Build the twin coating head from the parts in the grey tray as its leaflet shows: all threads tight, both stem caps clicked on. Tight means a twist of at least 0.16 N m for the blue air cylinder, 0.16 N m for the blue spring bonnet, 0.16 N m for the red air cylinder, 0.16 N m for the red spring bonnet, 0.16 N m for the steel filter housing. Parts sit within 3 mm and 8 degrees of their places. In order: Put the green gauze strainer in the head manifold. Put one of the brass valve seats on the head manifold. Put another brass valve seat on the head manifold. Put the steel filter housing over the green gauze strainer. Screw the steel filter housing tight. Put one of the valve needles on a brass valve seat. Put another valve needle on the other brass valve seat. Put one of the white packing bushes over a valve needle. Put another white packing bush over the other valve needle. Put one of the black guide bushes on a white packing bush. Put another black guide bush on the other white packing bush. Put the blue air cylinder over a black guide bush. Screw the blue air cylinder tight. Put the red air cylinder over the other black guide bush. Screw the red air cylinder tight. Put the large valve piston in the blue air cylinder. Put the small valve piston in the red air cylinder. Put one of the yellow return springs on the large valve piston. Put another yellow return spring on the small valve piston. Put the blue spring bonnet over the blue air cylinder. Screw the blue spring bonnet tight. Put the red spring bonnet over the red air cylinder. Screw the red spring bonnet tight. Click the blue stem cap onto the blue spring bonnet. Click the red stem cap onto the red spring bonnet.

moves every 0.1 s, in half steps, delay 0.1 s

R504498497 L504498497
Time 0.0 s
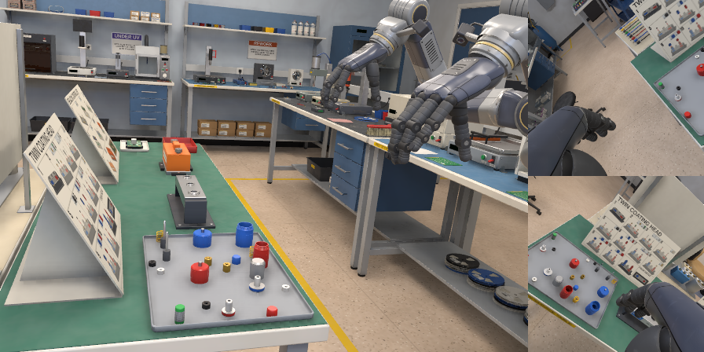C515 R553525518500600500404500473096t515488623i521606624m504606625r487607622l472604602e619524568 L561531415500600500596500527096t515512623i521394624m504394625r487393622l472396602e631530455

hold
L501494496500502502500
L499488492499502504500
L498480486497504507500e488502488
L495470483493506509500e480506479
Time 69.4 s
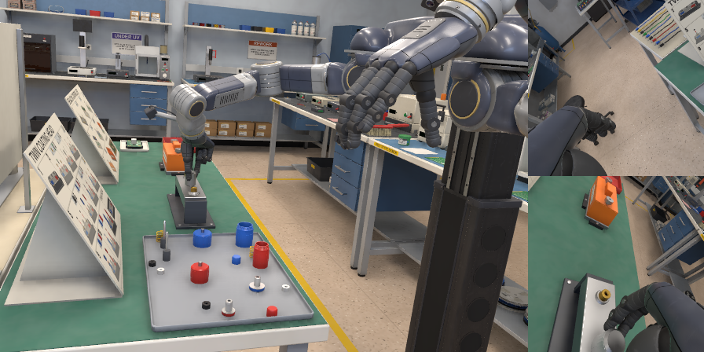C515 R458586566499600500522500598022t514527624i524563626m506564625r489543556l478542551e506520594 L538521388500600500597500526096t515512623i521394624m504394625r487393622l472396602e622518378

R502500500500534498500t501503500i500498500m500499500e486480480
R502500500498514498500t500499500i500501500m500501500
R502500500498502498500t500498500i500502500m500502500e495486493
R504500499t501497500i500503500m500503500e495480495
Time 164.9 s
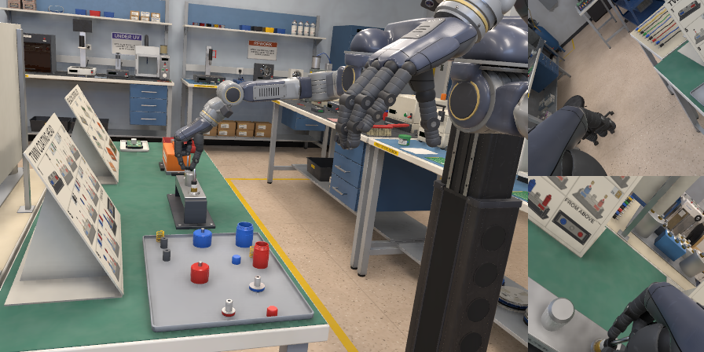C515 R454584583500600500404500473003t515533625i516559626m507544569r490541562l478539556e550524621 L538521388500600500597500526096t515512623i521394624m504394625r487393622l472396602e622518378

Rt500496500i500504500
Rt500496500i499505500m500500501r500500501l500500501
Rt500498500i499503500m500500502r500500502l500500502
hold
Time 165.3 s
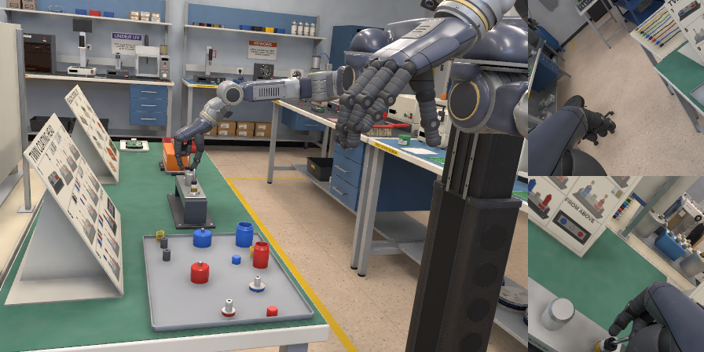C515 R454584583500600500404500473009t515529625i516563626m507544569r490541562l478539556e550524621 L538521388500600500597500526096t515512623i521394624m504394625r487393622l472396602e622518378

Rt500501499i500499499m499500502r500500502l500500502
Rm499500502r500500502
Rm500500502
Rm500500502r500499502l501500501
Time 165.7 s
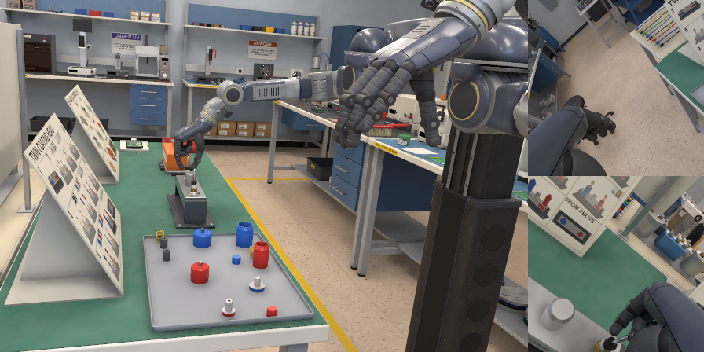C515 R454584583500600500404500473009t515530624i515563625m506544572r490541565l478539558e550524621 L538521388500600500597500526096t515512623i521394624m504394625r487393622l472396602e622518378

R502492502
R502480502
R502462500
R502444500
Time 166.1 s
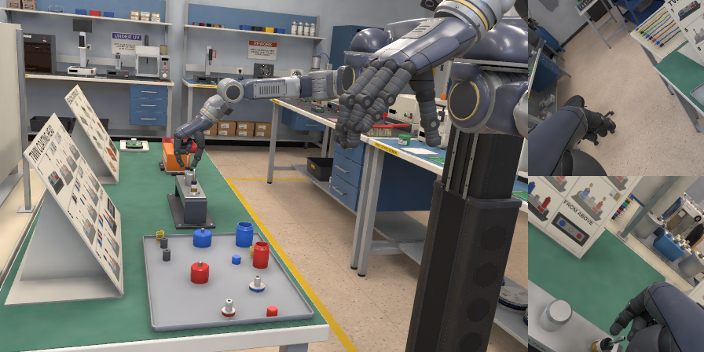C515 R454581583500600500404500473009t515530624i515564625m506543574r491540566l479539559e550523621 L538521388500600500597500526096t515512623i521394624m504394625r487393622l472396602e622518378

R502442502
R502456500
R502474500e500482502
R502488500
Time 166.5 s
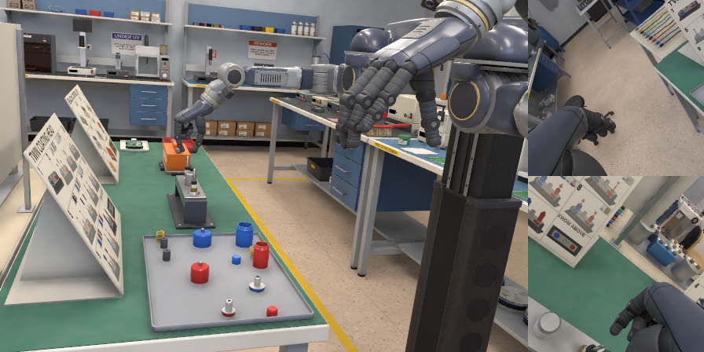C515 R454571583500600500404500474009t515530624i515564625m506543574r491540566l479539559e550519622 L538521388500600500597500526096t515512623i521394624m504394625r487393622l472396602e622518378

hold
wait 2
Rt500499501i500502501m500500501
Rt500490502i500513502m499501512
Rt500476502i502526502m498513534
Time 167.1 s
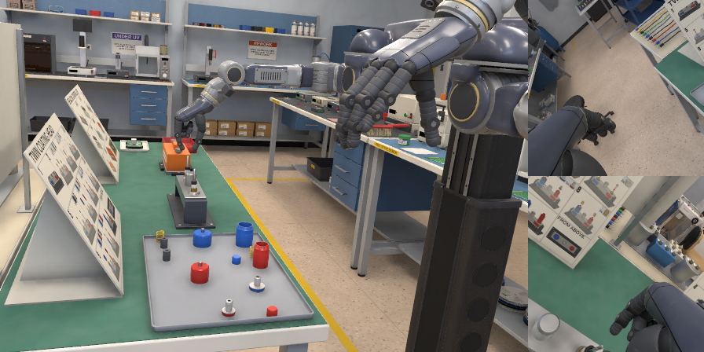C515 R454570583500600500404500473011t515529625i515566626m506543575r491540566l479539559e550517622 L538521388500600500597500526096t515512623i521394624m504394625r487393622l472396602e622518378

Rt500465499i505532499m498544547
Rt500469497i504526497m499557536
Ri506516497m502546516
Rm502524501
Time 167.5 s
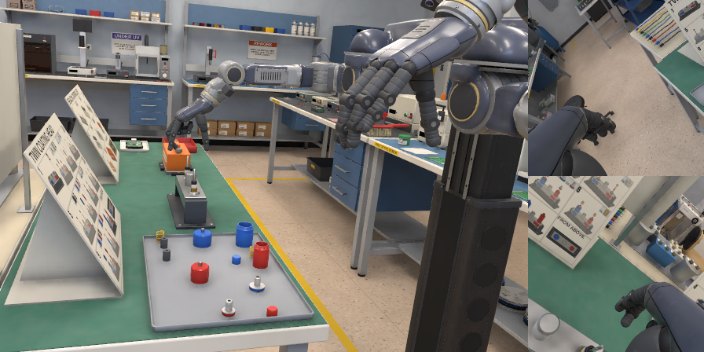C515 R454570583500600500404500473089t515492624i520601625m504591626r491540566l479539559e550517622 L538521388500600500597500526096t515512623i521394624m504394625r487393622l472396602e622518378

Rm502509499
hold
R506494497t500511501i501492501m500491500
R509488490500498500500t500515501i500488501m500488500
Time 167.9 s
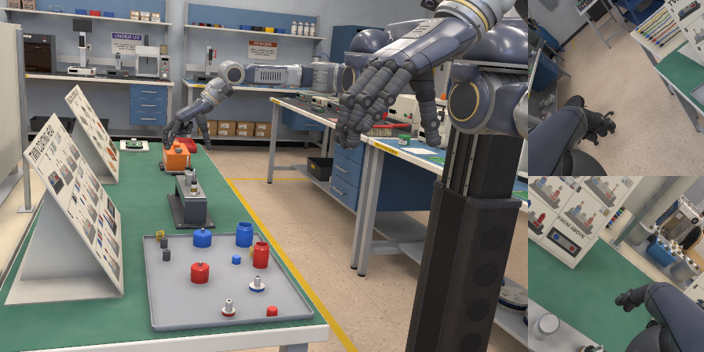C515 R454570583500600500404500473096t515489623i523605625m506606625r491540566l479539559e550517622 L538521388500600500597500526096t515512623i521394624m504394625r487393622l472396602e622518378

R518486475500496500500t500514500i500487500m500488500
R532488452500494500500t500511500i500489500m500488500
R545492431500492500500t500512500i500489500m500488500e504486501
R551498420500490500500t500507500i500490500m500488500e502488500
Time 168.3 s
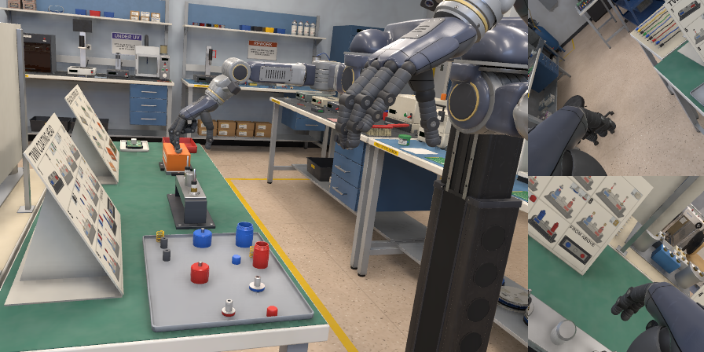C515 R459568575500600500405500470067t515507624i523588626m506589625r491540566l479539559e551516622 L538521388500600500597500526096t515512623i521394624m504394625r487393622l472396602e622518378

R555506416500490500500t500505500i500496500m500495500e494492499
R554510414498488500500t500499500m500499500e489500498 Le496502499
R555514416498486500500t500503500i500499500m500499500r499501498l500500499e483506497 Le494502499
R555514416500486500500t500501500i500498500m500498500r499500500l500500501
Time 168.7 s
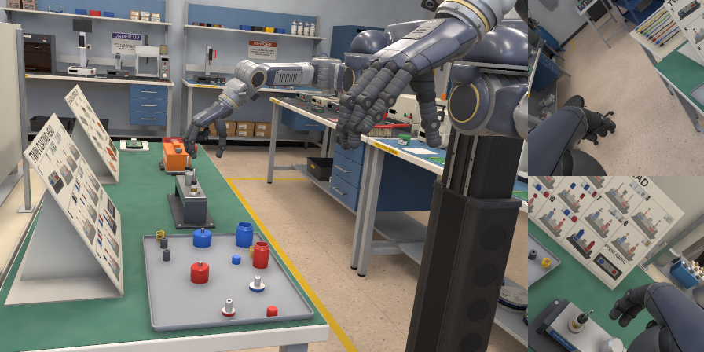C515 R470569556500600500407500462054t515512624i523582626m506581625r491540566l479539559e551514622 L538521388500600500597500526096t515512623i521394624m504394625r487393622l472396602e622518378

R555520418500488500500t500503500r500500499l500499500
R555524418500488498500t501500500i501500500r500500501l500500501
R553526418500488498500t501500500i500499500
R551528420500486500500t500499500e445526477
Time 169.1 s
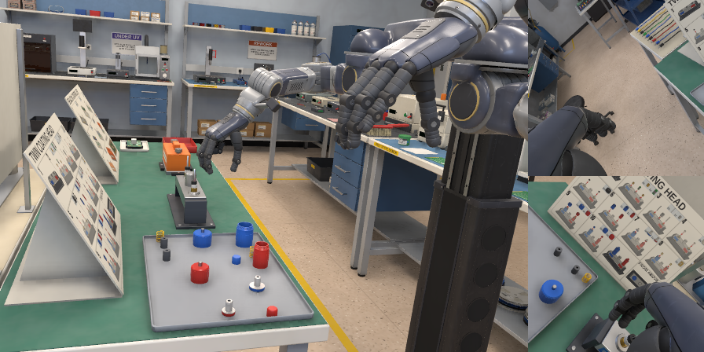C515 R482574538500600500412500453051t515515624i524580626m506579625r490540566l479539560e544518620 L538521388500600500597500526096t515512623i521394624m504394625r487393622l472396602e622518378

R552534422500488500500
R550540423500488500500
R547544429498490500500
R540548440498492500500
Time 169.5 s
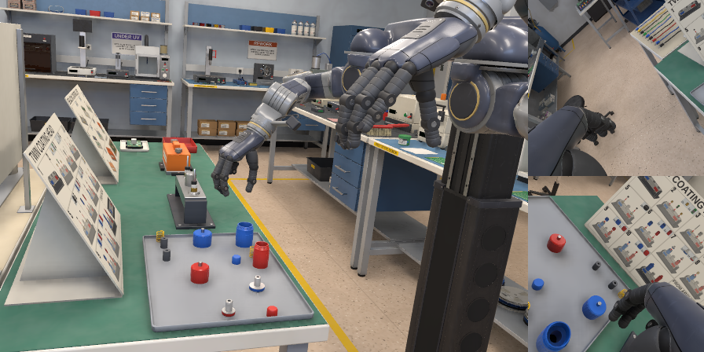C515 R492582521500600500416500445051t515514624i523579626m506579625r490540566l479539560e531526614 L538521388500600500597500526096t515512623i521394624m504394625r487393622l472396602e622518378

R531544456500494500500
R518532475500496500500
R509518490
R504508497500498500500
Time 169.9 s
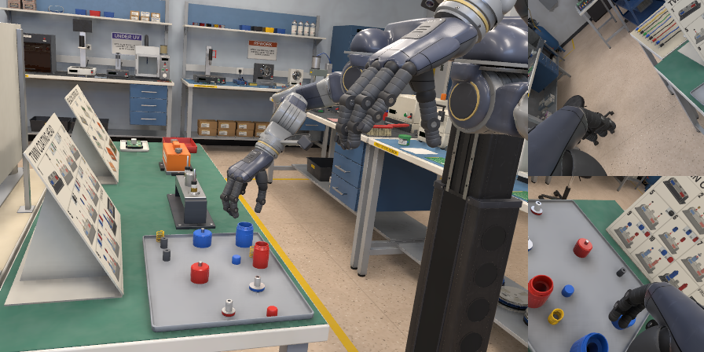C515 R497590512500600500418500442051t515514624i523579626m506579625r490540566l479539560e525537607 L538521388500600500597500526096t515512623i521394624m504394625r487393622l472396602e622518378

hold
hold
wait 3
R501498504
hold
